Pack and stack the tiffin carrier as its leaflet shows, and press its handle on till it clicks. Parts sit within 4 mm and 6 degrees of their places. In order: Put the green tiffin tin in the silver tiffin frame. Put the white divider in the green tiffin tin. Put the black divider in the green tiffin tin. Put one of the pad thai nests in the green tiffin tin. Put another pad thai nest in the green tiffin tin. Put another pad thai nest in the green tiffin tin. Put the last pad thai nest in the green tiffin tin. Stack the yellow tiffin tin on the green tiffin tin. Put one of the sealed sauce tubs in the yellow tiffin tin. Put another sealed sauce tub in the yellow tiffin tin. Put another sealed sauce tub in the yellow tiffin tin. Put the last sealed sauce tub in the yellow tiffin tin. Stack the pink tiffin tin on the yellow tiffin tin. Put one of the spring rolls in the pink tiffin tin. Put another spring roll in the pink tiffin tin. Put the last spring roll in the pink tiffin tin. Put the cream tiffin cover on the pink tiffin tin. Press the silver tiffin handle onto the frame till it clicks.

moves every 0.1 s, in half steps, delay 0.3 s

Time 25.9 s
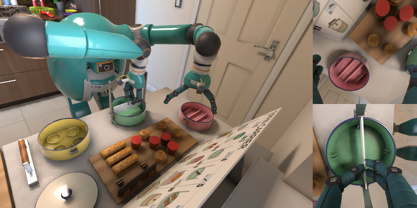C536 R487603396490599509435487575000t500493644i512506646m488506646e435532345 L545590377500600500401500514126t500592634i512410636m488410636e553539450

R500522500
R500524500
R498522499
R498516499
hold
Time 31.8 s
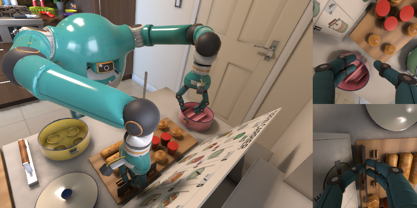C536 R498609313495600505432493573000t500492647i512509647m488509647e432548339 L545590376500600500401500514036t500527646i512474647m488474647e553539450

R500492500t500532478
R500482500500500500500m500475486
R500470503500494500500
R499462507500488500500
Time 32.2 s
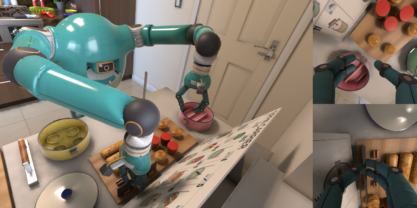C536 R498609312495600505433493574000t500494645i512507646m488507646e432548339 L545590376500600500401500514037t500528645i512473647m488474647e553539450

R499454520500478500500
R496450533500470500500
R495452546500466500500
R493458552502464501500
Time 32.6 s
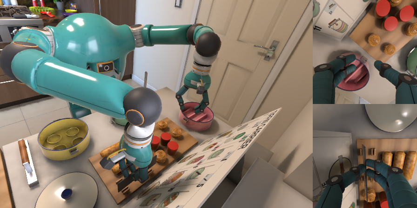C536 R498602314495600505428493569000t500494645i512507646m488507646e432545340 L545590376500600500401500514037t500528645i512473647m488474647e553539450

R494464557502464501500e482468500
R494470560502464501500
R491478563502464501500
R491484566502464501500
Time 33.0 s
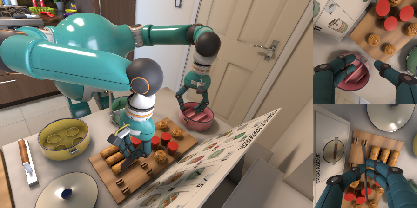C536 R497593324494600503413493548000t500494645i512507646m488507646e428539339 L545590376500600500401500514037t500528645i512473647m488474647e553539450

R491488566500466500500
R490492568500466500500
R490496568502464501500
R490500568502464501500
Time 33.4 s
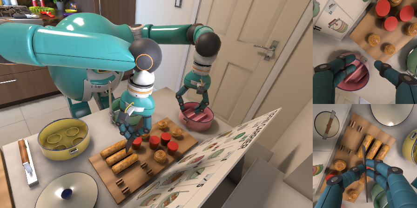C536 R495589335493600502404492527000t500494645i512507646m488507646e425534339 L545590376500600500401500514037t500528645i512473647m488474647e553539450

R490502568502464501500t500530480i500475486m500475485
R492504569503464500500
R492504569503466500500
R491508566502466501500
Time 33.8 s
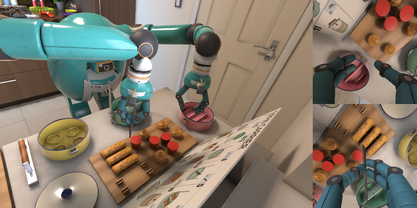C536 R492588352492600499400492498000t500494645i512507646m488507646e423532339 L545590376500600500401500514037t500528645i512473647m488474647e553539450

R493508567500464500500
R493510567500464500500e519494511
R491512566502464501500
R491516566502466501500
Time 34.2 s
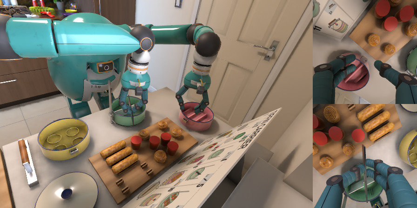C536 R490589366492600498404492472000t500494645i512507646m488507646e425532340 L545590376500600500401500514037t500528645i512473647m488474647e553539450

R492516562500466500500
R492516556500470500500
R495514543502476501500
R497510529502484501500
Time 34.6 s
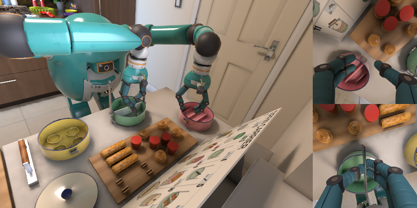C536 R489592380493600496415491448000t500494645i512507646m488507646e429532342 L545590376500600500401500514037t500528645i512473647m488474647e553539450

R498506514
hold
R500500500
hold
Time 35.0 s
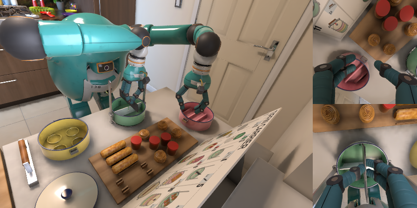C536 R487595388493600495425491435000t500494645i512507646m488507646e433533344 L545590376500600500401500514037t500528645i512473647m488474647e553539450

hold
R503504500496498502500
R504508501493498505500
R503516503495498506500
R502520501496498505500
R500524500
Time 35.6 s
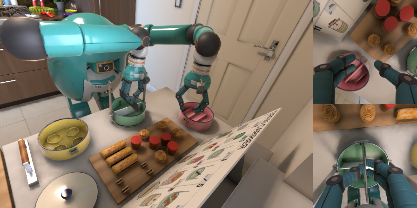C536 R488595388493600494425490435000t500494645i512507646m488507646e434533344 L545590376500600500401500514037t500528645i512473647m488474647e553539450

R500522500
R500514500
hold
hold
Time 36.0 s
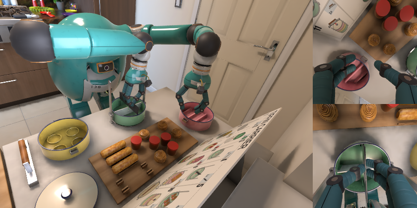C536 R488598389489599491426486434000t500494645i512507646m488507646e437535346 L545590376500600500401500514037t500528645i512473647m488474647e553539450

R500504500
R500508500500502500500
R500512500
R500512500
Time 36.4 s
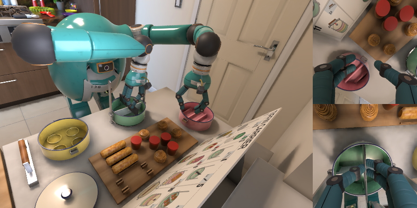C536 R488601389489599490426486434000t500494645i512507646m488507646e438536345 L545590376500600500401500514037t500528645i512473647m488474647e553539450

R500508500
hold
hold
R500502500
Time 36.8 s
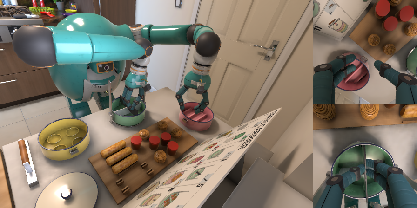C536 R488603389489599491425486435000t500494645i512507646m488507646e438537345 L545590376500600500401500514037t500528645i512473647m488474647e553539450

R500504500t500529481i500475485m500474484
R500506500
R500508500
hold
hold
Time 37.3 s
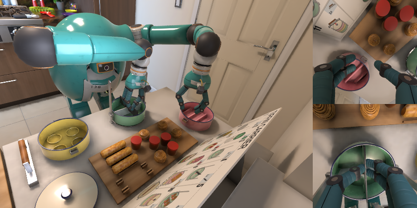C536 R488604389489599490425486435000t500494645i512507646m488507646e438537345 L545590376500600500401500514037t500528645i512473647m488474647e553539450

hold
R500508500499500502500
R500518500
R500520500499500502500
R500516500e506500505
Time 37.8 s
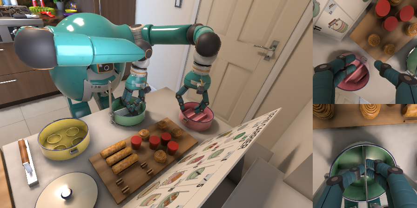C536 R488605389489599490425486435000t500494645i512507646m488507646e438538345 L545590376500600500401500514037t500528645i512473647m488474647e553539450

R500510500 Le498494499
hold
hold
hold
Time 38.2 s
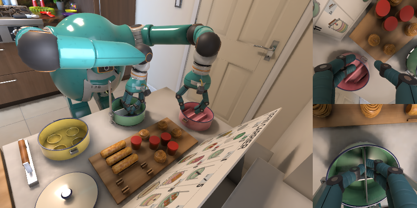C536 R488608389488599490426484435000t500494645i512507646m488507646e439539346 L545590376500600500401500514037t500528645i512473647m488474647e553539450

Rt500523487i500481490m500480489
R500502500500498500500t500508496i500493497m500493497
Rt500499500i500501500m500501500
Rt500498500i500502500m500502500
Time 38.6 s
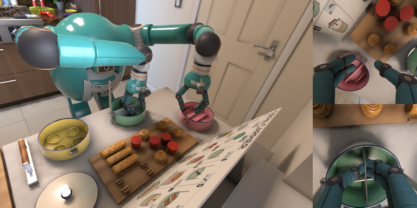C536 R488609389488599490426484435000t500494645i512507646m488507646e439538346 L545590376500600500401500514037t500528645i512473647m488474647e552538450

R500492500t500497500i500503500m500503500
R498478499500502500500t500496500i500503500m500503500
R505464491501510498500t500492500i500506500m500506500
R510458482503518497500i500505500
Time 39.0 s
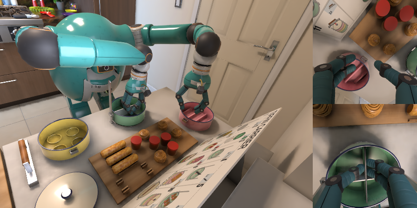C536 R488609389489599489426484434000t500492645i512510646m488509646e439538346 L545590376500600500401500514037t500528645i512473647m488474647e552538450

R517460467504526495500
R523466457505530494500
R530476449504532493500
R532486443504532493500
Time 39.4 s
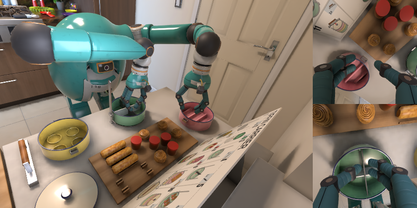C536 R489601386489599492420486441014t500484645i512515646m488515646e437535345 L545590376500600500401500514037t500528645i512473647m488474647e552538450

R532496443504534493500
R532504443502534491500
R530508446502530491500
R527510452502528491500
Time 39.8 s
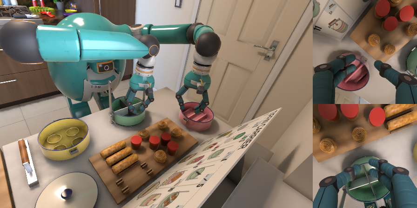C536 R496596375493600497408493462016t500483645i512516646m488516647e434535343 L545590376500600500401500514037t500528645i512473647m488474647e552538450

R521508463501522493500
R515506476498514496500
R507504488
hold
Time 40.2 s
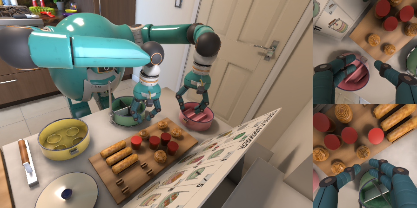C536 R502598366498600500402498481016t500483645i512516646m488516647e432537341 L545590376500600500401500514037t500528645i512473647m488474647e552538450

R500500500501500498500
hold
R499504502500500500500t500495500i500505500m500505500
R499518502t500489500i500511500m500511500
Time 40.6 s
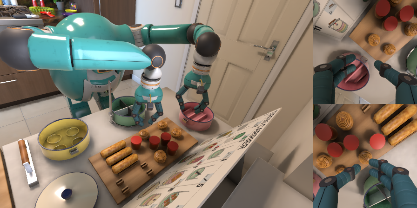C536 R504599362500600500401500487016t500483645i512516646m488516647e432538341 L545590376500600500401500514037t500528645i512473647m488474647e552538450

R500536503
R502548501
R500550500
R497542500
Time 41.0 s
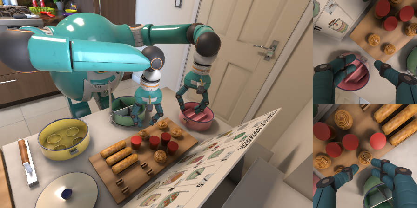C536 R504601362500600500401500487029t500476645i512522646m488522647e432539341 L545590376500600500401500514037t500528645i512473647m488474647e552538450

R499528502
R500514500
hold
R500500500
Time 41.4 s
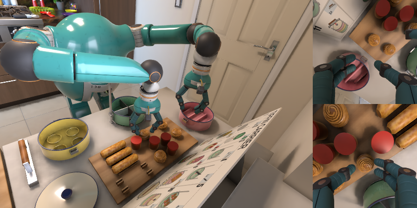C536 R504611363500600500401500487037t500472645i512527646m488527647e432544340 L545590376500600500401500514037t500528645i512473647m488474647e552538450

hold
Rt500504500i500496500m500496500
Ri500495500m500495500
Rt500505500m500495500
Rt500505500i500495500m500495500
Rt500499500i500501500m500495500
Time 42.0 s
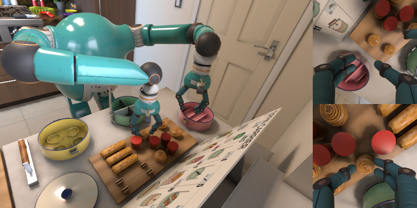C536 R504612363500600500401500487034t500474645i512525646m488525647e433545340 L545590376500600500401500514037t500528645i512473647m488474647e552538450

Rt500501500i500499500m500499500
Rt500505499i500496499m500498499
Rt500508498i500494499m500497499
Rt500506498i500496499
R500498500t500506498i500495499m500496499
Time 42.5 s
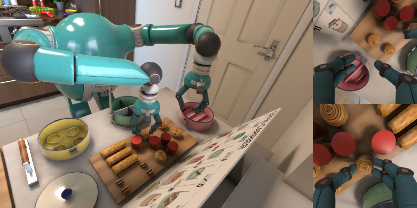C536 R504612363500600500401500487031t500475646i512524647m488521647e433545340 L545590376500600500401500514037t500528645i512473647m488474647e552538450

R500494500
R500490500t500506498i500494498m500495498
R500486500
R496472505502504501500
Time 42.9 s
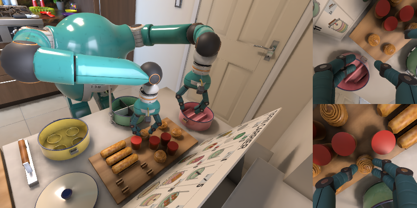C536 R504612363500600500401500487028t500477645i512523647m488521647e433545340 L545590376500600500401500514037t500528645i512473647m488474647e552538450

R491456511502508504500
R480442527505512507500e495464506
R468438541506514508500e490460505
R458448553506514508500e485462503
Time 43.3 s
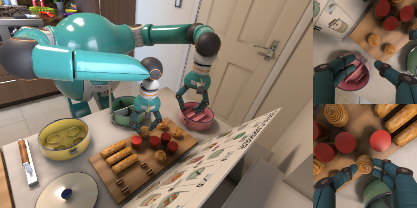C536 R503608363500600500401500488028t500477645i512522646m488520646e432543340 L545590376500600500401500514037t500528645i512473647m488474647e552538450

R451464564506516508500e484474500
R448484568506516508500t500507498i500495499m500496499e484484497
R447502565508514509500t500508498i500494499m500495499e485492496
R456510555508512506500t500509498
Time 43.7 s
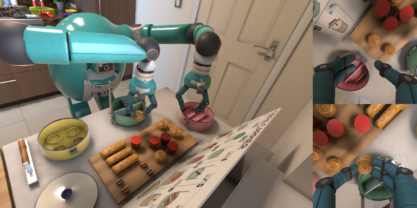C536 R495595373495600505400495499027t500477645i512522646m488520646e430535341 L545590376500600500401500514037t500528645i512473647m488474647e552538450

R471510538505508504500t500509497i500493498m500494498
R486504520503504503500
R495502506i500492497m500493498
Rt500506498i500494498m500495499
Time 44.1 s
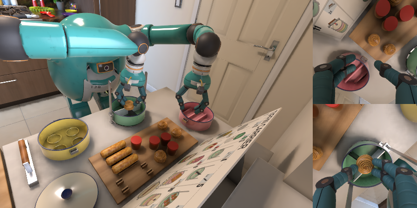C536 R485595386491599510401490509027t500478645i512523647m488521646e427533340 L545590376500600500401500514037t500528645i512473647m488474647e552539450

hold
R500502497m500496499
R499512489
R498522480
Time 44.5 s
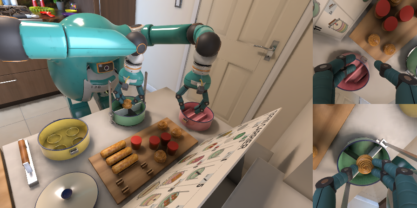C536 R484596387490599511401489510027t500477645i512522646m488520646e427533340 L545590376500600500401500514037t500528645i512473647m488474647e552538450

R498530475
R497532476
R499532486
R500530494
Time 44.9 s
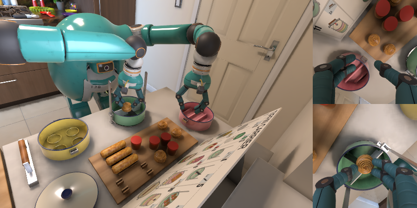C536 R484599384490599511401489510027t500477645i512522646m488520646e426535339 L545590376500600500401500514037t500528645i512473647m488474647e552538450

R500528500
R500520500
R500512500
R500504500
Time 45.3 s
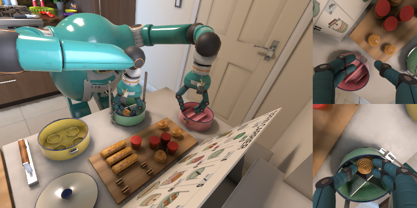C536 R483606381490599511401489510027t500477645i512522646m488520646e425539338 L545590376500600500401500514037t500528645i512473647m488474647e552538450

Rt500507498m500495499
Rt500508498i500493499m500494499
Rt500505499i500496499m500496499
Rt500502500i500499500m500499500
Rt500499500i500501500m500501500
